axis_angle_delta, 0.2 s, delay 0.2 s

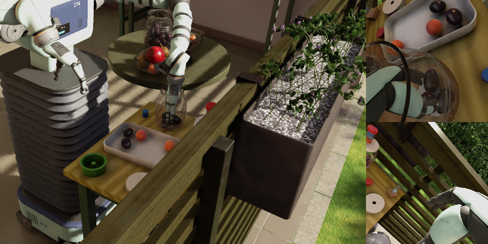R 431 -360 381, 0 0 -100, 100 0 0, 81, tips 13 -10 103, 18 89 104, 3 90 105. L 469 115 68, -25 35 -90, -48 77 43, 49, tips 14 -38 103, 19 -101 98, 3 -99 104. Base. Camera 1127 -1040 939, -37 73 -58, 86 50 8

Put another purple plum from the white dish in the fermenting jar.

right position: 0.0 0.0 0.0
left position: -0.2 0.3 2.2; rotation: 0.84 0.55 0.00 3.1; gripper: 5.0; thumb: 0.0 0.0 0.0; index: 0.0 0.0 0.0; middle: 0.0 0.0 0.0
base: 0.0 0.0 0.0
